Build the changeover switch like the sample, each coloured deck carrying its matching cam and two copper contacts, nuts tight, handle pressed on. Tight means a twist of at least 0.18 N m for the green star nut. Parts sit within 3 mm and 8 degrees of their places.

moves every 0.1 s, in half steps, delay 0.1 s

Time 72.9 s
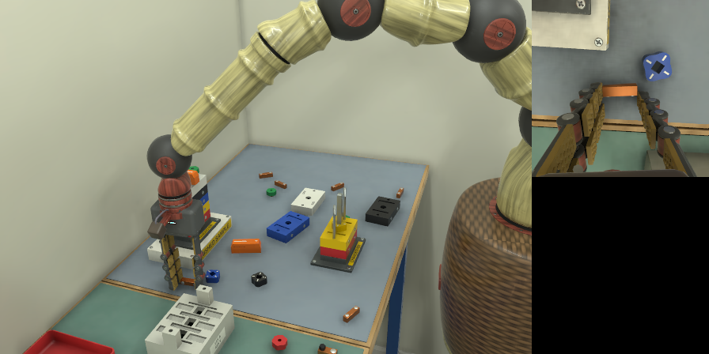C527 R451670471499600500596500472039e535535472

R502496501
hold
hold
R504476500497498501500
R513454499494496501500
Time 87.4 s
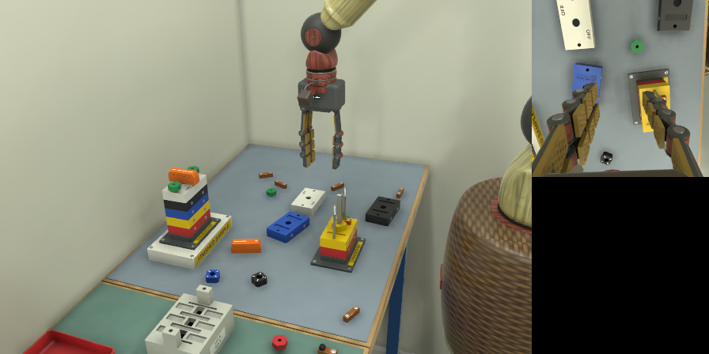C527 R522629528500600499588499452052e593492490

R452542622502522501500
R451548621502522501500
R450554618503522502500
R451558616503520502500
R452564612503518502500
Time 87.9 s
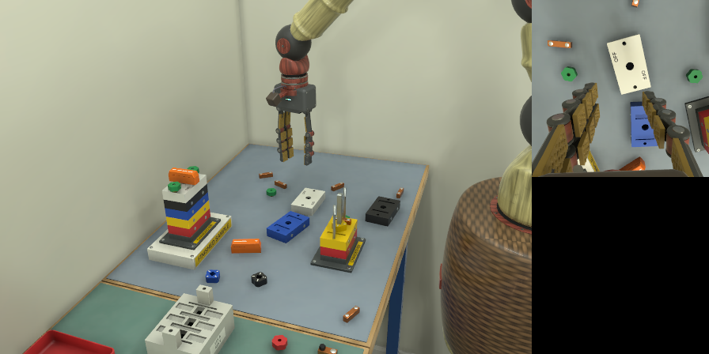C527 R509642558501600498577498436052e575506510

R455568607503516502500
R462570592504514500500
R471566571504510500500
R482554543503504502500
R490540520
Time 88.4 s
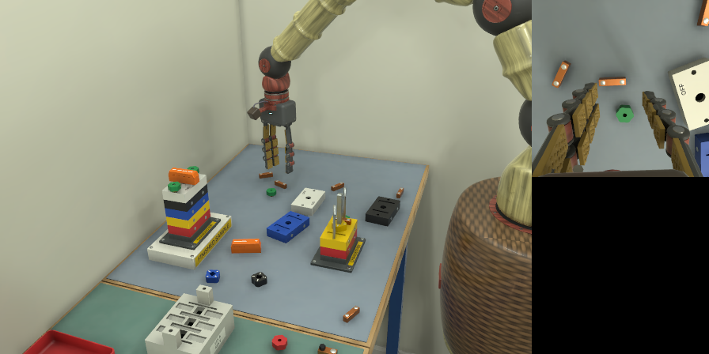C527 R500659579501600499570498429052e564524526

R498520503
hold
hold
hold
hold
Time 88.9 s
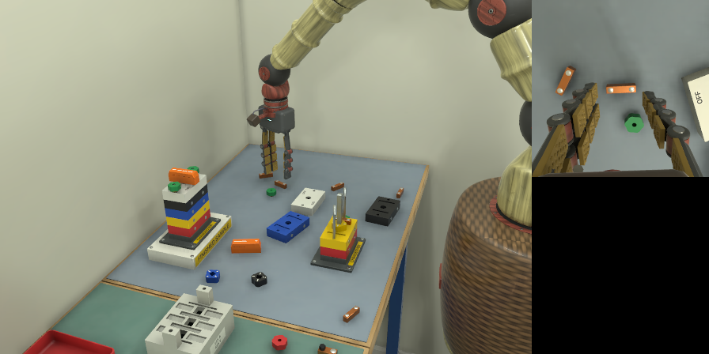C527 R500662580500600500570500429052e563526527

hold
hold
R502496494
hold
hold
hold
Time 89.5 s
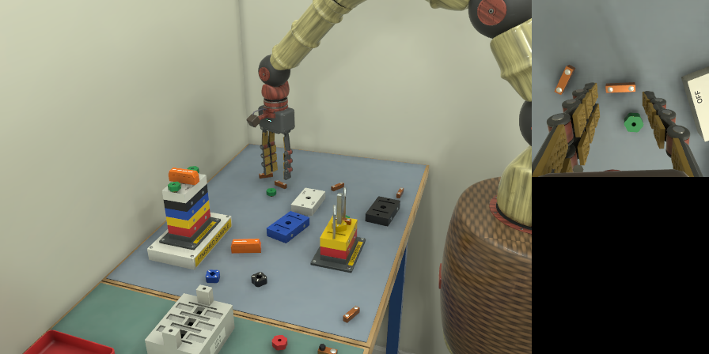C527 R500662579500600500570500429052e563526527

R500510496
R500524496
R502530494
R499524497500500500483
R501518498
R502514497
